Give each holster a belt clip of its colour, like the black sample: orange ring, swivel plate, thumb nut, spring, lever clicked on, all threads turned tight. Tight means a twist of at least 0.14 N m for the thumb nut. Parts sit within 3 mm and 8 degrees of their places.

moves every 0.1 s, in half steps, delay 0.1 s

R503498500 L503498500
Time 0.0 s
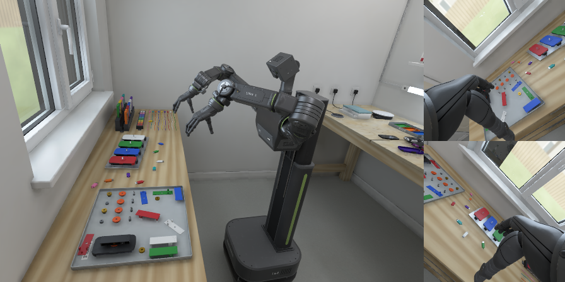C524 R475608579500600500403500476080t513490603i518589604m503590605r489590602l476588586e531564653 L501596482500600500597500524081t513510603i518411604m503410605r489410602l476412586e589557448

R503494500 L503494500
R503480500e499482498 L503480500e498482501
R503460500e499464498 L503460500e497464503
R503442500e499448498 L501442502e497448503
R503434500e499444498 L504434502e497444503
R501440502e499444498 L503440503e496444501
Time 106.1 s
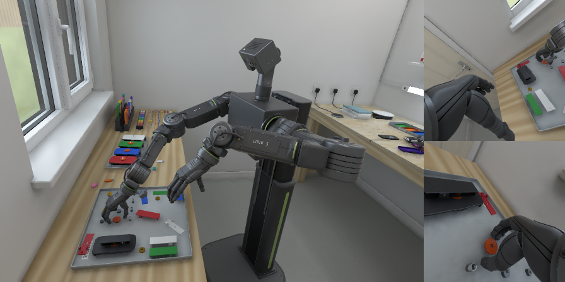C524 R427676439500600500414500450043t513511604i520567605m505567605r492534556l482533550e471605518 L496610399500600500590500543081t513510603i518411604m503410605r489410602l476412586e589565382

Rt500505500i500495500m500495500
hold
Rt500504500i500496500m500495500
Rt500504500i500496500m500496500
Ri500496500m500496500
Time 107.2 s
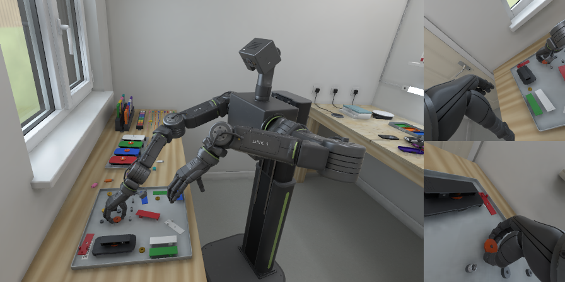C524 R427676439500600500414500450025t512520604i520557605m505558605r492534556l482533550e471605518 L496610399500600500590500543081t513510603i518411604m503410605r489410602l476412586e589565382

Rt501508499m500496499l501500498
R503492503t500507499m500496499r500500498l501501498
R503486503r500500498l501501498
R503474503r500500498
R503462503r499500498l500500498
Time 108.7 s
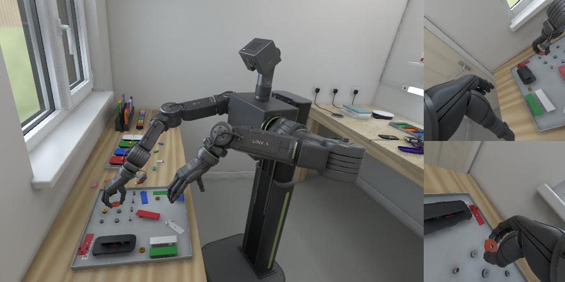C524 R427658439500600500414500450023t513521604i520557605m505557605r492535548l482535543e466594522 L496610399500600500590500543081t513510603i518411604m503410605r489410602l476412586e589565382

R497494515500502500500
R494484539500506500500
R484478577500512500500e473478567
R477478617500518500500e465474598
R470484647500522500500e467474625
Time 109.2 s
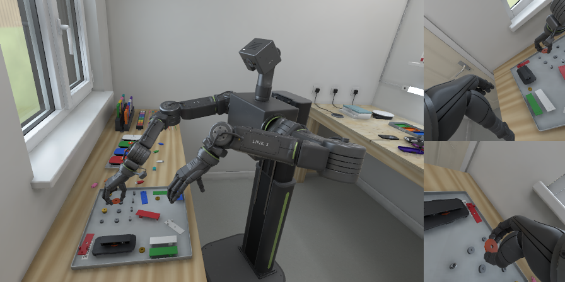C524 R426656443500600500412500452023t512521604i520557605m505558605r491536547l482535543e464593527 L496610399500600500590500543081t513510603i518411604m503410605r489410602l476412586e589565382

R467490665500526500500t501509498i500496499m500495498e475480637
R467494668500526500500t501510498m500494498l500500499e485486636
R467496670502526499500i500495499e495486633
R468500669502526499500t501511498r500501500e505490630
R465500669502526499500e515490629
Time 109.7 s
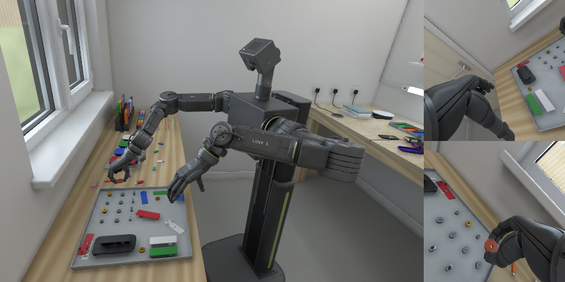C524 R419654475499600499405499467023t512521604i520556605m506557605r491536547l482535543e460589554 L496610400500600500590500543081t513510603i518411604m503410605r489410602l476412586e589565382

R465498669502528499500m499494498e523494622
R465500669502528499500e530492619
R467498668502528499500e535494609
R468498666500526500500e540492602
R468498666500526500500
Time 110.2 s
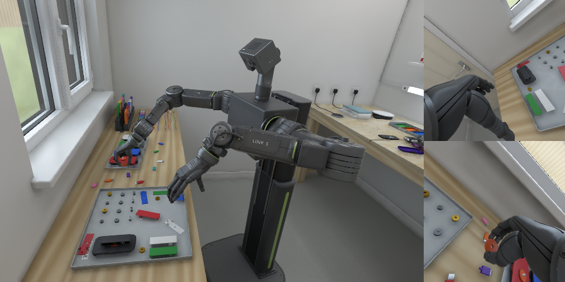C524 R413654509500600500401500486022t512522604i520556605m505557605r491536547l482535542e464587580 L496610400500600500590500543081t513510603i518411604m503410605r489410602l476412586e589565382

R468500666500526500500
R467500665502526499500
R467500665503526500500
R467498665503526500500
R467498665501526502500
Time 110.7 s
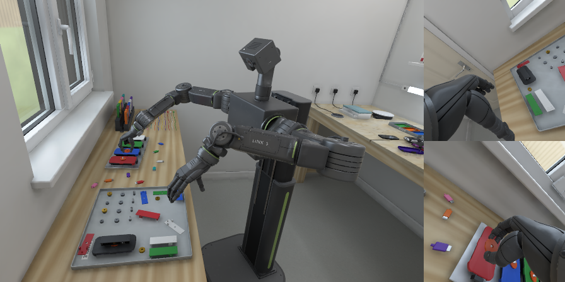C524 R406654543500600500400500504022t512522604i520556605m505557605r491536547l482535542e475586598 L496610400500600500590500543081t513510603i518411604m503410605r489410602l476412586e589565382

R467498665500526500500
R467498665500526500500e535496538
R467500665500526500500e532494531
R467498665501526502500e524496522
R469502664501528502500e513500512
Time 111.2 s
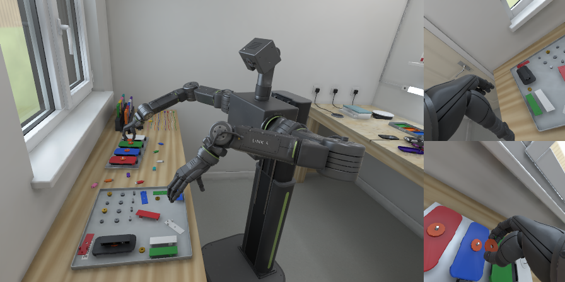C524 R399654577501600499403501522022t512522604i520556605m505557605r491536547l482535542e484586609 L496610400500600500590500543081t513510603i518411604m503410605r489410602l476412586e588565382

R469506664501528502500
R471518657501526502500
R473530647501524502500
R478538619503518500500t499510497i499495499m501494499
R484538580503512500500
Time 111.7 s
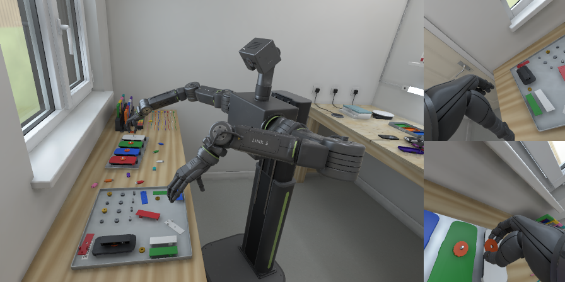C524 R393657610500600499408501540022t513522604i520556605m505557605r491536547l482535542e485587609 L496610400500600500590500543081t513510603i518411604m503410605r489410602l476412586e588565382

R491530542
R497518515501504502500
Rt501509498i499497499
Rt501507498i499498499m500495498
hold
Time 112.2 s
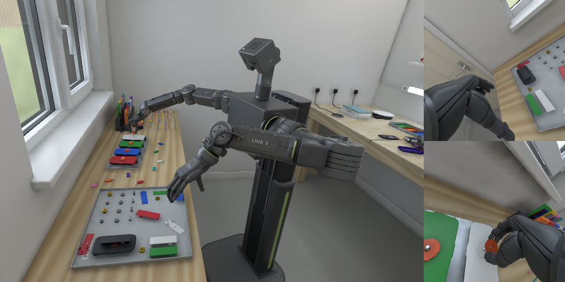C524 R391662620500600500411500545022t511522604i520556605m506558606r491536547l482535542e482590606 L496610400500600500590500543081t513510603i518411604m503410605r489410602l476412586e588565382

hold
Rt501507499
hold
R503498497
R503498495
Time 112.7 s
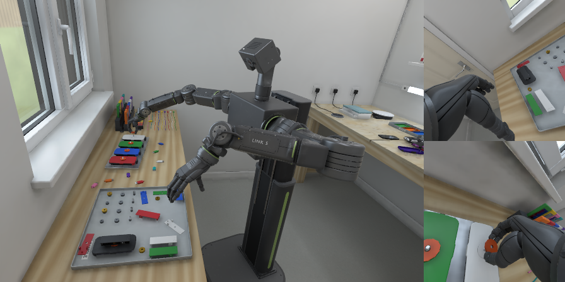C524 R391663620500600500411500545023t512521604i520556605m506557605r491536547l482535542e482591606 L496610400500600500590500543081t513510603i518411604m503410605r489410602l476412586e588565382

hold
hold
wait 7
R503500500
R503504503
R502508506
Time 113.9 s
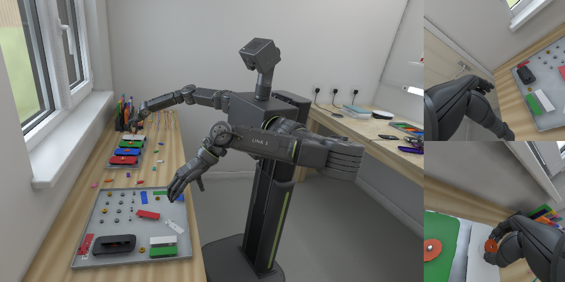C524 R391663620500600500411500545023t512521604i520556605m506557605r491536547l482535542e482590606 L496610400500600500590500543081t513510603i518411604m503410605r489410602l476412586e588565382

R502510506
R503512503
R503512500
R503510500
R503506500
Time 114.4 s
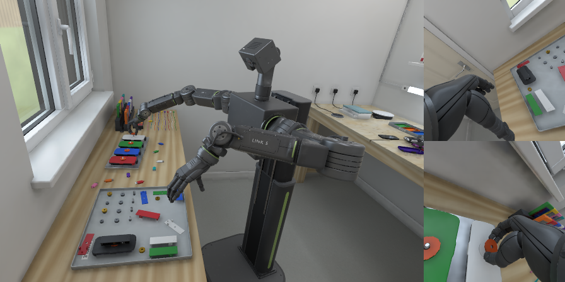C524 R391665621500600500411500545023t512521604i520556605m506557605r491536547l482535542e481592605 L496610400500600500590500543081t513510603i518411604m503410605r489410602l476412586e588565382

R503504500
hold
hold
R502500499
hold
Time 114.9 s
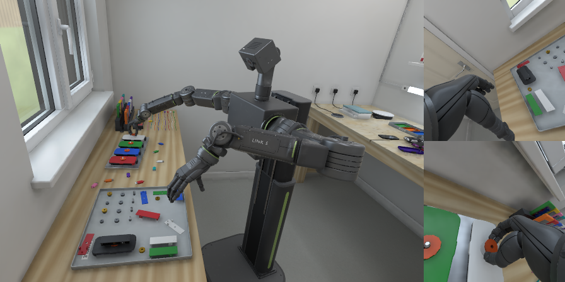C524 R391666621500600500411500545023t512521604i520556605m506557605r491536547l482535542e481592604 L496610400500600500590500543081t513510603i518411604m503410605r489410602l476412586e588565382

R502502499
R503504500
R503508500
R503510500t501509498
R503498500t501506499i500498500m500497499
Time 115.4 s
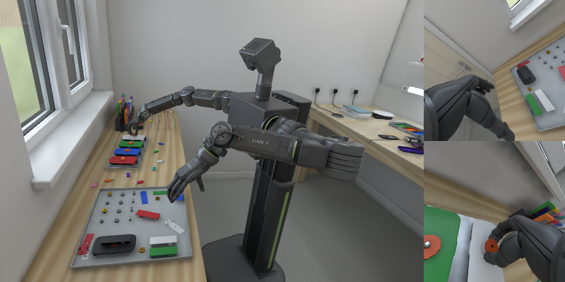C524 R391667621500600500411500546023t512521604i520556605m506557605r491536547l482535542e480593604 L496610400500600500590500543081t513510603i518411604m503410605r489410602l476412586e588565382

Rt500498500i500501500m500502500r500500501l500500501
Rt499490501i500507501m500508501r500500503l500499503
R502494499t500488501i500510501m500510501r500499504l501498505
Rt500491501r500498506l500499503
R502498499l500500502
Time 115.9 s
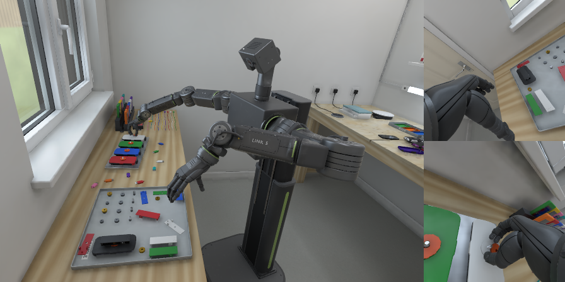C524 R391667621500600500411500545029t512519604i520560605m506561605r491536550l482533545e480593604 L496610400500600500590500543081t513510603i518411604m503410605r489410602l476412586e588565382

Rr500499503l500500501
Ri500501500l501500501
Rt500497501i499505501m499496498
Rt500489501i497513501m498485489r500500501
Rt500481500i495520500m499475474l500500501
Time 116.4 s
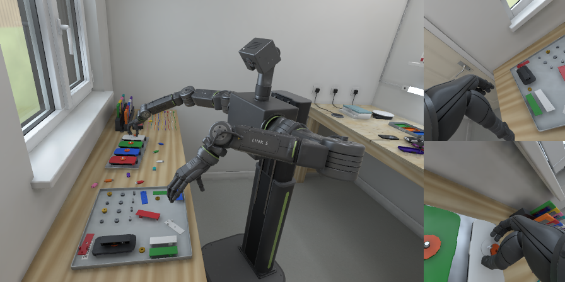C524 R391667621500600500411500545040t512512605i519568606m505561604r491534555l482533548e480593604 L496610400500600500590500543081t513510603i518411604m503410605r489410602l476412586e588565382

Rt501480498i495519497m500480467
Ri496511497m501489474l500500501
Rm501497484l500500501
Rt500497499
Rm500500496
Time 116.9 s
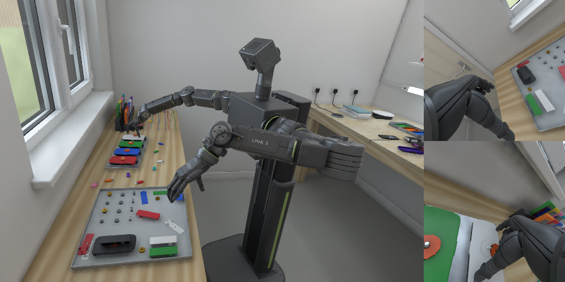C524 R391667621500600500411500545059t513490604i513588604m505537565r491534555l482533549e480593604 L496610400500600500590500543081t513510603i518411604m503410605r489410602l476412586e588565382

Rl501500501
R503494500
R503484500
R503474500t500509501i500491500
R503464500t500512497i500483490
R503466500t500514491i500484487
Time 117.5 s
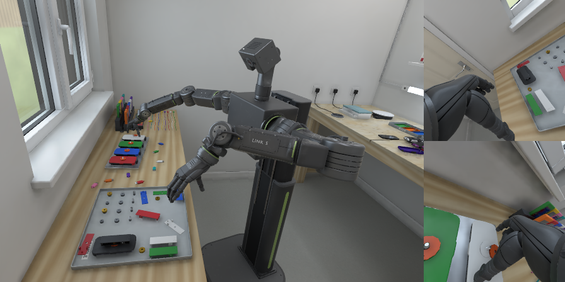C524 R391665621500600500411500545057t513491604i513586604m505537562r491534556l482533550e481592605 L496610400500600500590500543081t513510603i518411604m503410605r489410602l476412586e588565382

R502474499t499512487i500489489
Rt500510490i500497496
Rt499504495i500497499
Rt500503498
Rt500502499i500499500
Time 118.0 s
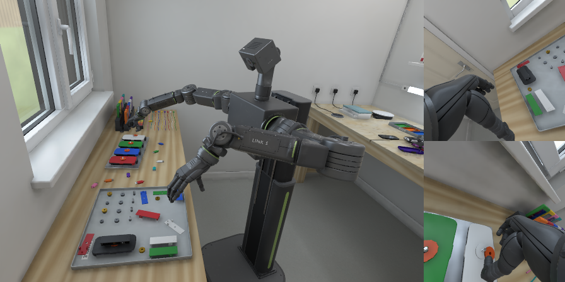C524 R391661621500600500411500545028t513511591i513566591m505537562r491534556l482533550e482590606 L496610400500600500590500543081t513510603i518411604m503410605r489410602l476412586e588565382

hold
B496496504
B488488510
B479478518
R506500508 B471469525
B464461532
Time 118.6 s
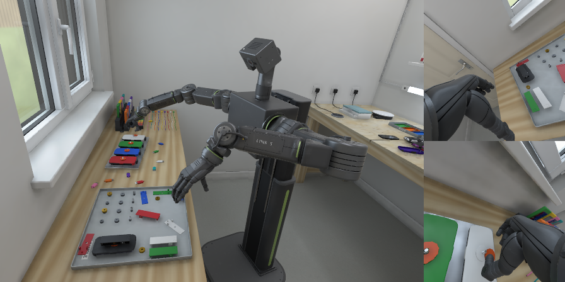C524 R390661621500600501410500543026t513513590i513566591m505537562r491534556l482533550e482590610 L500611402500600501589499545081t513510603i518411604m503410605r489410602l476412586e594565389

B459456537
B457452539
B456451540
B457452539
B459456537
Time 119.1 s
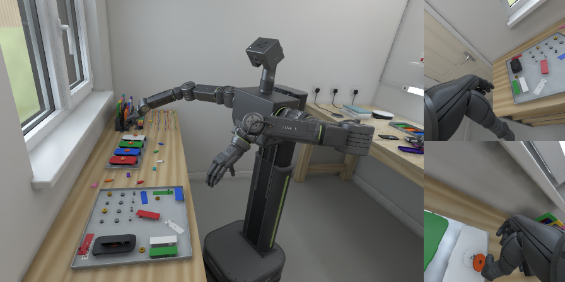C524 R386661626500600500405500531026t513513590i513566591m505537562r491534556l482533550e478590626 L524610425500600500583500556081t513510603i518411604m503410605r489410602l476412586e618565422

B464461532
B471468526
B479477519
B487487512
hold
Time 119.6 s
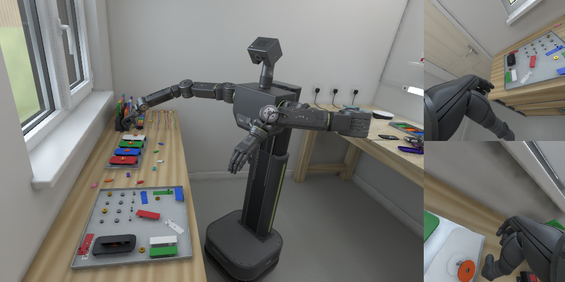C524 R381661631500600500402500521026t513513590i513566591m505537562r491534556l482533550e473590640 L540610445500600500576500565081t513510603i518411604m503410605r489410602l476412586e634565452

hold
hold
hold
hold
hold
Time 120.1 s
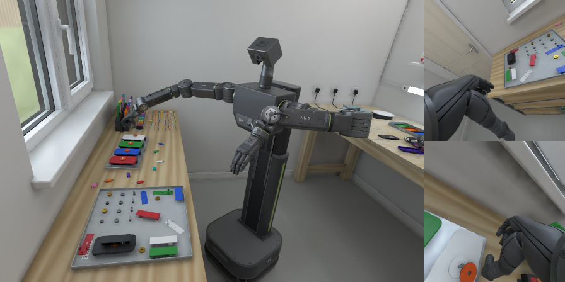C524 R381661629500600500402500520026t513513590i513566591m505537562r491534556l482533550e473590640 L542610445500600500575500566081t513510603i518411604m503410605r489410602l476412586e636565454

hold
hold
R512488492
R525482486500498500500
R543486476500496500500
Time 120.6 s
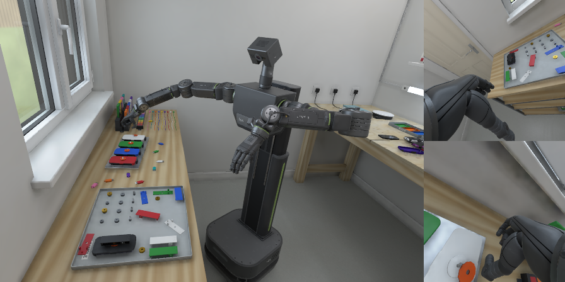C524 R381661630500600500402500520026t513513590i513566591m505537562r491534556l482533550e473590641 L542610446500600500576500566081t513510603i518411604m503410605r489410602l476412586e636565454

R556496468500492500500
R551508470
R536514480
R518514490500498500500
hold
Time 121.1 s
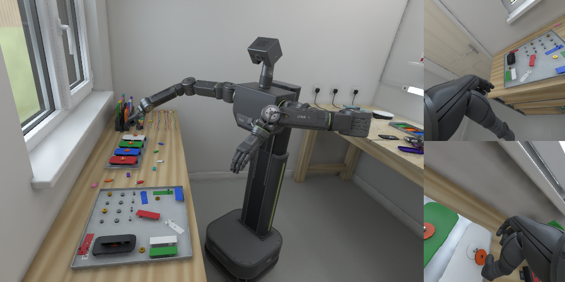C524 R390661625500600500401500516026t513513590i513566591m505537562r491534556l482533550e477588648 L542610446500600500576500566081t513510603i518411604m503410605r489410602l476412586e636565454

hold
hold
hold
R505502503
R508506506
R511512509
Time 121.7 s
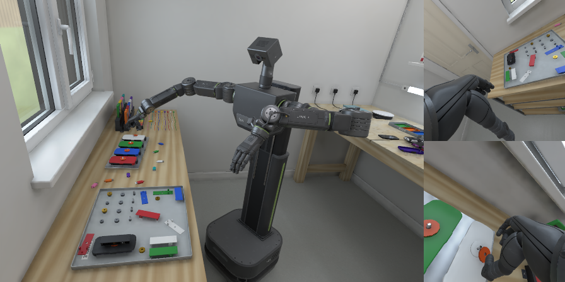C524 R390662624500600500401500516026t513513590i513566591m505537562r491534556l482533550e477588648 L542610446500600500576500566081t513510603i518411604m503410605r489410602l476412586e636565454

R510516512
R509520511
R506526508
R505530503
R504534502
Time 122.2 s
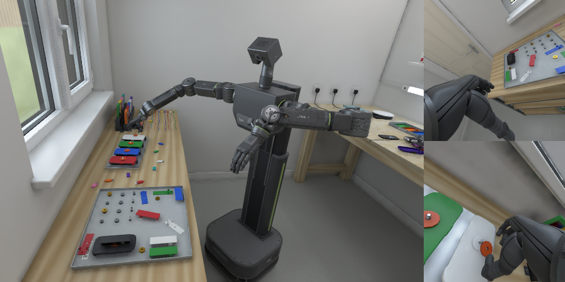C524 R392666626500600500401500516026t513513590i513566591m505537562r491534556l482533550e478589648 L542610446500600500576500566081t513510603i518411604m503410605r489410602l476412586e636565454

R503530500
R503524500
R503514500
R503508500
hold
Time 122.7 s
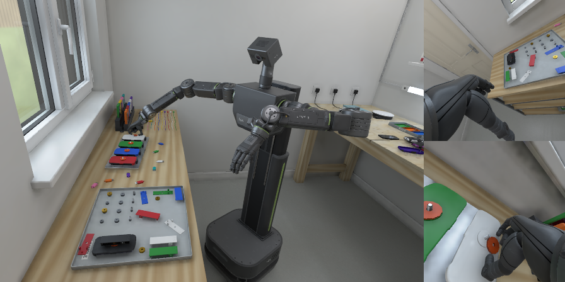C524 R392672626500600500401500516026t513513590i513566591m505537562r491534556l482533550e476591646 L542610446500600500576500566081t513510603i518411604m503410605r489410602l476412586e636565454

R502502499
hold
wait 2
Rt501504500i501495500
hold
Ri501495500
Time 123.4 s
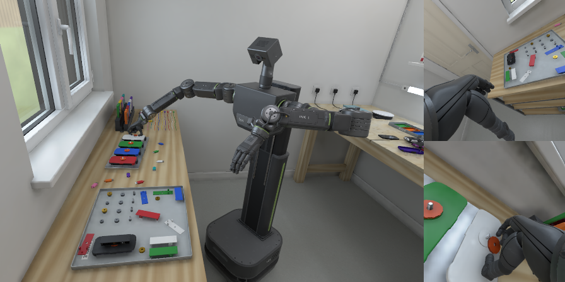C524 R392673626500600500401500516023t513514590i514564591m505537562r491534556l482533550e476591646 L542610446500600500576500566081t513510603i518411604m503410605r489410602l476412586e636565454

Rt500502500i500495500
Ri500495500
Rt500502500i500496500
Rt500504500i500496500
Rt501504500i501496500
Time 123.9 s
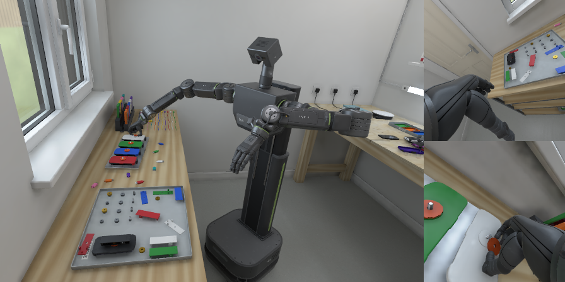C524 R392673626500600500401500516016t514518590i514557591m505537562r491534556l482533550e476591646 L542610446500600500576500566081t513510603i518411604m503410605r489410602l476412586e636565454

Rt500500499i500499500
Rt500502499i500497499m500500498r500500498l500500498
R503496500m500500497
R503490500t500504500r500500497l500500498
R503480500t500503499i500496499m500500497l500500498
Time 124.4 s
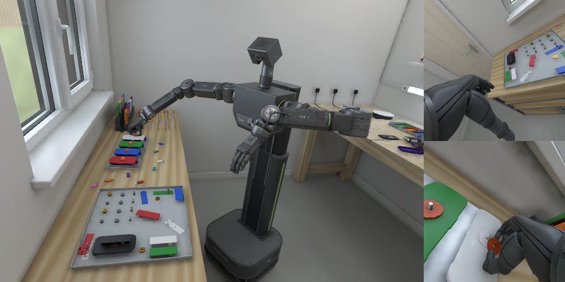C524 R392672626500600500401500516014t514520590i514556591m505537560r491534554l482533548e476591646 L542610446500600500576500566081t513510603i518411604m503410605r489410602l476412586e636565454

R501470502r500500498
R501464502t501503499i501496499m500500497r500500498l501500498
R501466502
R503468500
R503466500r500501499l500501499
